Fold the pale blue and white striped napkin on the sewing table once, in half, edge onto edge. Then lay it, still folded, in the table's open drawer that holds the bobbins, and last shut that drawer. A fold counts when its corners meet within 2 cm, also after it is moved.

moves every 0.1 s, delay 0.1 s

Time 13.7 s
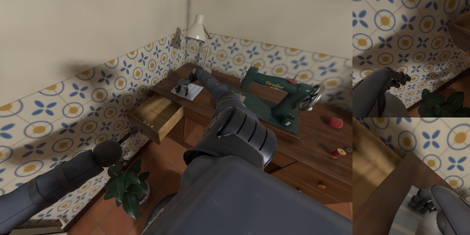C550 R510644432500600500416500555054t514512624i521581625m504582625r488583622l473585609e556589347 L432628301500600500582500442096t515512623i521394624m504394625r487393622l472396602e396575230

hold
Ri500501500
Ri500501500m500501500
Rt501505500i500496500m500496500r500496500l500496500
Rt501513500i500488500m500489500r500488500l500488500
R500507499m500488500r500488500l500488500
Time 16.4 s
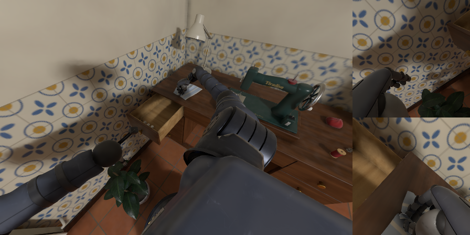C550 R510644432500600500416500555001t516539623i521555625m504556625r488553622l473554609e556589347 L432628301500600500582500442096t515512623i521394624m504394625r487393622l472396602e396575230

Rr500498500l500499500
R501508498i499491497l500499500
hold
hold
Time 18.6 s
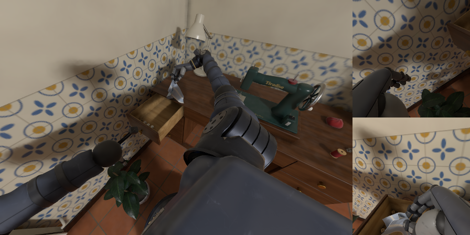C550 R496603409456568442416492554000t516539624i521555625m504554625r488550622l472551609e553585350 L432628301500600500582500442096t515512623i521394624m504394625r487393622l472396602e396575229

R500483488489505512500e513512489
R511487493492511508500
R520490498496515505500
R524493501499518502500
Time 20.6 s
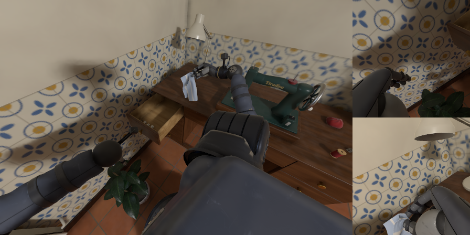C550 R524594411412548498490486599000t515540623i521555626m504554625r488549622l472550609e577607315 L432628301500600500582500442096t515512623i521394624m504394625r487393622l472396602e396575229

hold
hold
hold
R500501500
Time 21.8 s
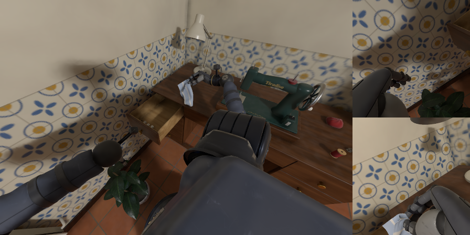C550 R518611417413548498490486599000t515540623i521555626m504554625r488549622l472550609e570611318 L432628301500600500582500442096t515512623i521394624m504394625r487393622l472396602e396575229

R482520521500501498500
R481520521
R481519521500501498500
R482519520500500497500
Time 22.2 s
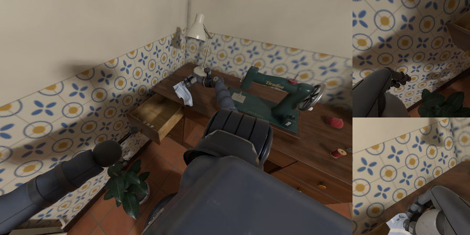C550 R511619425413550498490487599000t515540623i521555626m504554625r488549622l472550609e565610324 L432628301500600500582500442096t515512623i521394624m504394625r487393622l472396602e396575229

R483518519501501497500
R483518518501501497500
R483518518500501496500
R483517519500501496500
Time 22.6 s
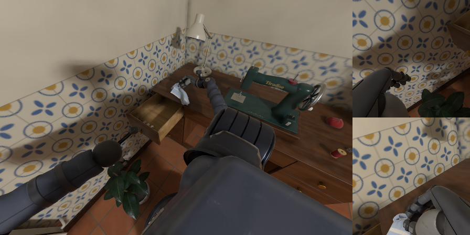C550 R503628435416554498490487599000t515540623i521555626m504554625r488549622l472550609e553608334 L432628301500600500582500442096t515512623i521394624m504394625r487393622l472396602e396575229

R483517519501501496500
R483516518501501496500
R486513515
R490510511500500498500
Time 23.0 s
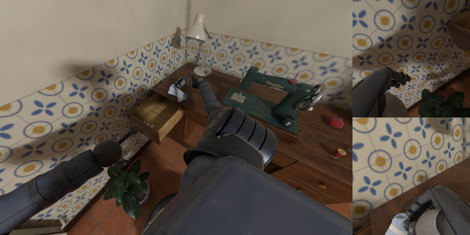C550 R495636443419558500490487599000t515540623i521555626m504554625r488549622l472550609e543603342 L432628301500600500582500442096t515512623i521394624m504394625r487393622l472396602e396575229

R495506506
hold
hold
hold
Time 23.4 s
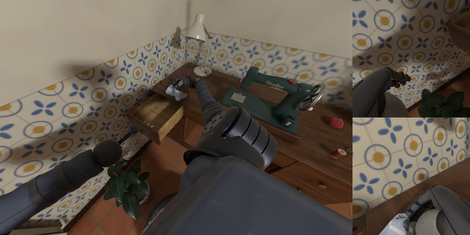C550 R493638445420559499489487599000t515540623i521555626m504554625r488549622l472550609e540601344 L432628301500600500582500442096t515512623i521394624m504394625r487393622l472396602e396575229

hold
L503494504501502500500
L507487509502506500500
L512478516503510500500
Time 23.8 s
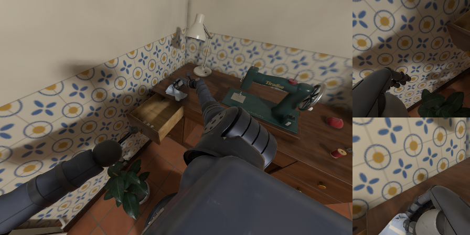C550 R494638445420560499490487599000t515540623i521555626m504554625r488549622l472550609e540601344 L433627302500600500581500442096t515512623i521394624m504394625r487393622l472396602e396575230

L516471522504513500500
L519466526504515500500e505480514
L521464527505516500500e506477515
L521463528505516500500
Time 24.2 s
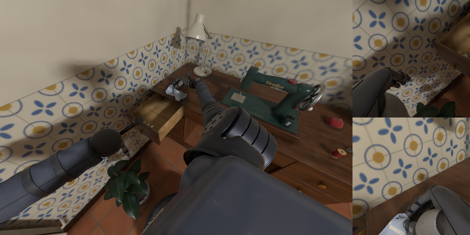C550 R494638445420560499490487599000t515540623i521555626m504554625r488549622l472550609e540601344 L439616311500600505569504428096t515512623i521394624m504394625r487393622l472396602e397569234

L520462528505516500500
L520462528505517500500e507479512
L520463528506517500500e507470511
L520463528506516500500e508462510
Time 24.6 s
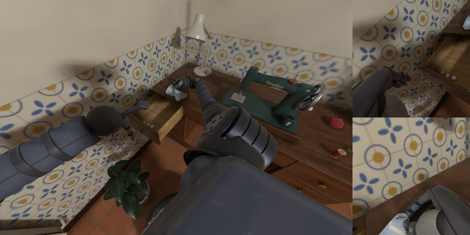C550 R493638445420559499490487599000t515540623i521555626m504554625r488549622l472550609e540601344 L449599324502599512549509413096t515512623i521394624m504394625r487393622l472396602e400559240

L520463527505516500500e510462509
L519465526505515500500e511467508
L518468524505514500500e511474507
L513475518504511500500e509481505
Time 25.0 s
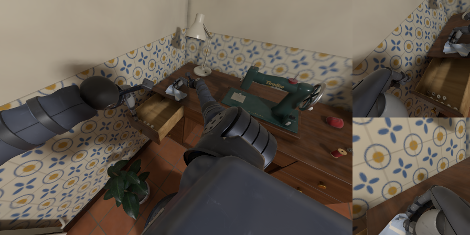C550 R493638445420560499490487599000t515540623i521555626m504554625r488549622l472550609e540601344 L458583336506598519527516405096t515512623i521394624m504394625r487393622l472396602e405543245

L508485511503507499500e506488503
L503492505e503492501
L501497501500501500500
L500500500
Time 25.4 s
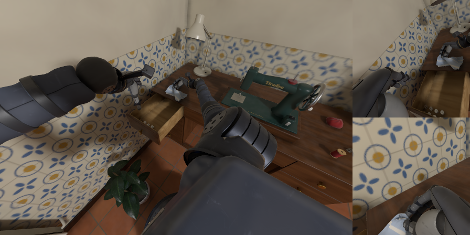C550 R494638445420559499490487599000t515540623i521555626m504554625r488549622l472550609e540601344 L462576342508597522515520403096t515512623i521394624m504394625r487393622l472396602e408537246

hold
R498500500500501500500
R492500503500503500500
R485501507500504500500
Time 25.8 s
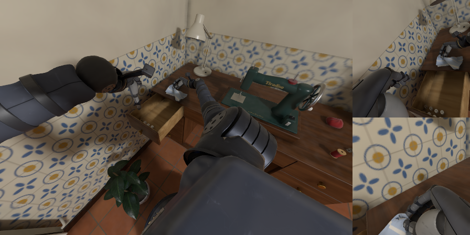C550 R493638445420559500490487599000t515540623i521555626m504554625r488549622l472550609e540601344 L462576342508597521515520403096t515512623i521394624m504394625r487393622l472396602e408537246

R479501510501506500500
R476501511500507500500
R477501510500507500500
R482501508500506500500
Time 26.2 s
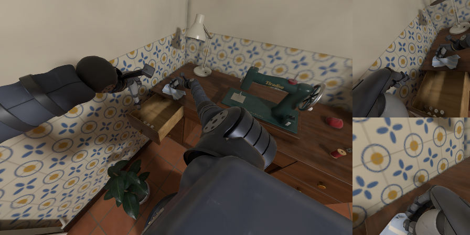C550 R485639449420559506498487599000t515540623i521555626m504554625r488549622l472550609e534601345 L462576342508597521515520403096t515512623i521394624m504394625r487393622l472396602e408537246

R490501505
R497500502t501512496i499491497m500496498
Rt500507498i499494498m500497499
hold
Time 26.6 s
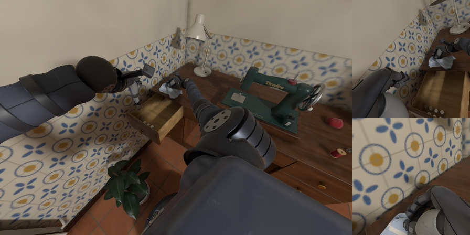C550 R480639452420559511503487599000t515540624i521555626m504554625r488549622l473550609e529600346 L462576342508597521515520403096t515512623i521394624m504394625r487393622l472396602e408537246

hold
hold
R503493498500500501500
R506485495500499502500
R510476493500498503500
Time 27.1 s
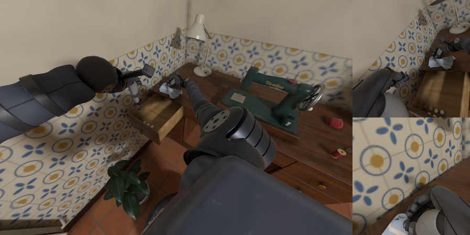C550 R481636451419558510503487599000t515539624i521555626m504554625r488549622l473550609e532602344 L462576342508597521515520403096t515512623i521394624m504394625r487393622l472396602e408537246

R513470491500497504500i500493498
R514467488500497504500t501508497
R516466487500497504500t501510497m500496499r500499500
R518465486500497504500t501511496i499492497
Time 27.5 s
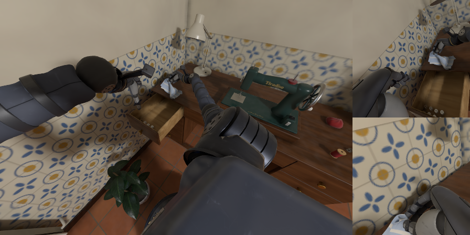C550 R486624447417555508500487599000t515539624i521554626m504554625r488549622l473550609e540604342 L462576342508597521515520403096t515512623i521394624m504394625r487393622l472396602e408537246

R519465485500497504500t501514495i499491496m501495498e529499492
R520465484500497504500t502516494i499490496l500499500e529497492
R521466484500497503500t502518493i500489496m501494497
R522468482500497502500t502519492i499488495
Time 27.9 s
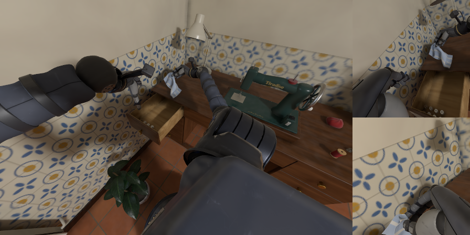C550 R496607439413550504497487599000t515539624i521555626m504554626r488548622l473550609e556603337 L462576342508597521515520403096t515512623i521394624m504394625r487393622l472396602e408537246

R524471480500496502500
R526474478500496502500
R527477476500496501500
R528481474500497500500i500487495
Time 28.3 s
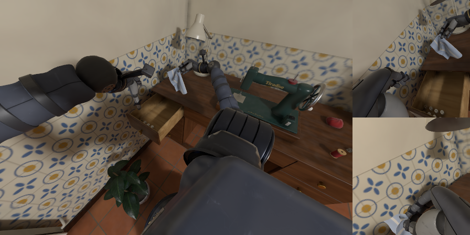C550 R507595430412548499492486599000t515540624i520555626m504554626r488548622l473549609e565603332 L462576342508597521515520403096t515512623i521394624m504394625r487393622l472396602e408537246

R530486473500498500500
R530492472
R529496473
R523498478
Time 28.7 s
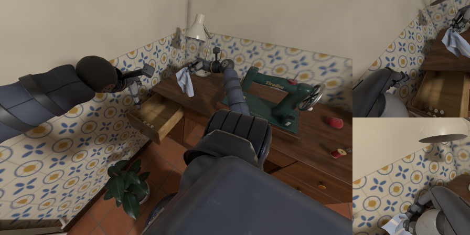C550 R520591418412548498491486599000t515540624i520555626m504554626r488548622l473549609e572606323 L462576342508597521515520403096t515512623i521394624m504394625r487393622l472396602e408537246

R516500485
R508500493
hold
R500500500
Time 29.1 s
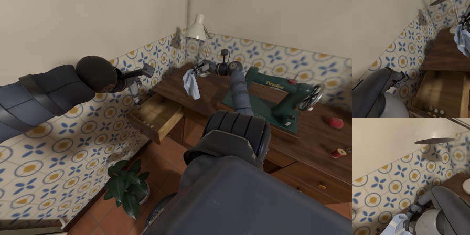C550 R524590414412548498490486599000t515540624i520555626m504554626r488548622l473549609e574607319 L462576342508597521515520403096t515512623i521394624m504394625r487393622l472396602e408537246

hold
hold
hold
hold
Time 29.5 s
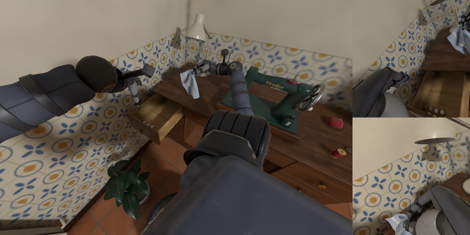C550 R524591414412548498490486599000t515540624i520555626m504554626r488548622l473549609e574607319 L462576342508597521515520403096t515512623i521394624m504394625r487393622l472396602e408537246

hold
hold
hold
hold
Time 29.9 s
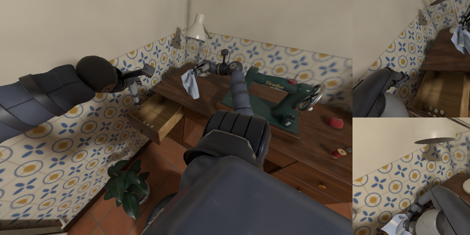C550 R524591414412548498490486599000t515540624i520555626m504554626r488548622l473549609e574607319 L462576342508597521515520403096t515512623i521394624m504394625r487393622l472396602e408537246

hold
hold
hold
hold
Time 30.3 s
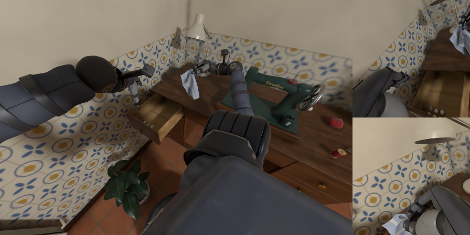C550 R524591414412548498490486599000t515540624i520555626m504554626r488548622l473549609e574607319 L462576342508597521515520403096t515512623i521394624m504394625r487393622l472396602e408537246

hold
hold
hold
hold
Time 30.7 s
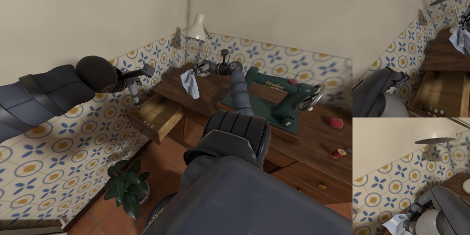C550 R524591414412548498490486599000t515540624i520555626m504554626r488548622l473549609e574607319 L462576342508597521515520403096t515512623i521394624m504394625r487393622l472396602e408537246

hold
hold
hold
hold
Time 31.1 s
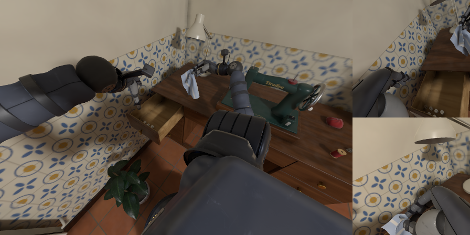C550 R524591414412548498490486599000t515540624i520555626m504554626r488548622l473549609e574607319 L462576342508597521515520403096t515512623i521394624m504394625r487393622l472396602e408537246

hold
hold
hold
hold
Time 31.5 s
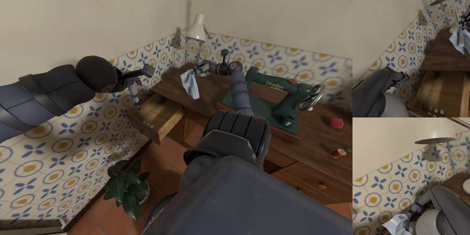C550 R524591414412548498490486599000t515540624i520555626m504554626r488548622l473549609e574607319 L462576342508597521515520403096t515512623i521394624m504394625r487393622l472396602e408537246

hold
hold
hold
hold
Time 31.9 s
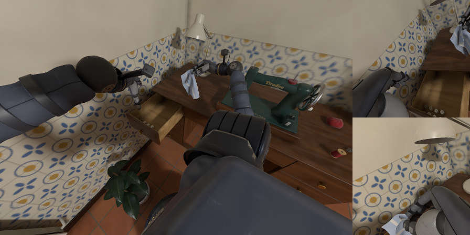C550 R524591414412548498490486599000t515540624i520555626m504554626r488548622l473549609e574607319 L462576342508597521515520403096t515512623i521394624m504394625r487393622l472396602e408537246

hold
hold
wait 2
R501500500497501500500
R501500500494502500500
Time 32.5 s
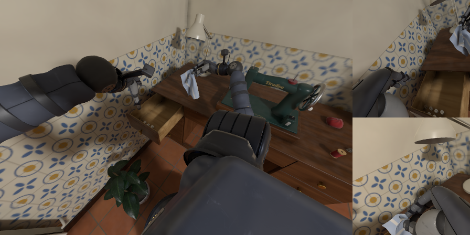C550 R524591414412548498490487599000t515540624i520555626m504554626r488548622l473549609e574607319 L462576342508597521515520403096t515512623i521394624m504394625r487393622l472396602e408537246

R503501500490503500500
R504502500486505499500
R505503500484506499500
R505502500484506500500
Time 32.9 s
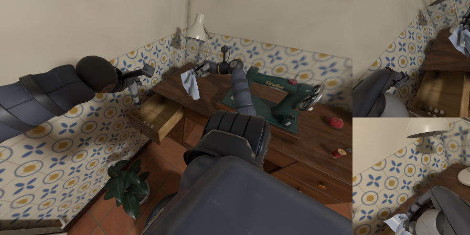C550 R526591414412548495496504600000t515540624i520555626m504554626r488548622l473549609e577603320 L462576342508597521515520403096t515512623i521394624m504394625r487393622l472396602e408537246

R505502500483506500500
R505502500483506499500
R505503500483506499500
R504502500485506499500
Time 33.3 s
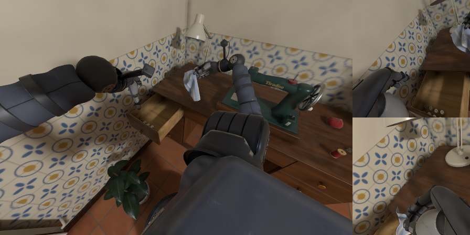C550 R528593414412546491506529595000t515540624i520555626m504554626r488548622l473549609e580598323 L462576342508597521515520403096t515512623i521394624m504394625r487393622l472396602e408537246

R503501500489504500500
R502500500493502500500
R501500499496501500500
R500500499
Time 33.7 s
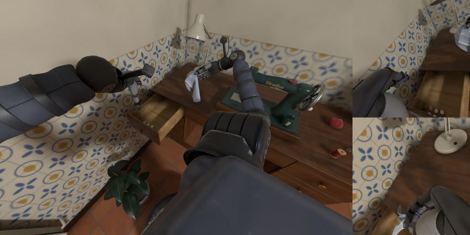C550 R529593414411545489511543590000t515540624i520555626m504554626r488548622l473549609e581596324 L462576342508597521515520403096t515512623i521394624m504394625r487393622l472396602e408537246

hold
hold
hold
hold
